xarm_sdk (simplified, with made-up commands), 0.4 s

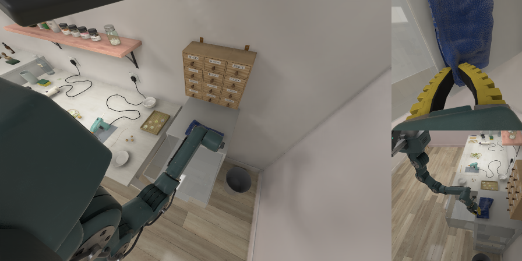R 127 457 908, 0 49 -87, -2 87 49, 5. Base. Head 113 54. Camera 171 67 1565, -23 53 -81, 92 40 0
arm.set_servo_cartesian([126.5, 456.8, 907.7, 150.9, 0.3, -179.1])
arm.set_gripper_position(50)
base.move(0.0, 0.0, 0.0)
head.move(113.3, 54.5)

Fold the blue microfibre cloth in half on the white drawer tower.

arm.set_servo_cartesian([127.2, 455.5, 905.5, 149.8, 0.2, -179.1])
arm.set_gripper_position(281)
base.move(0.1, 0.0, 0.0)
head.move(113.2, 54.4)
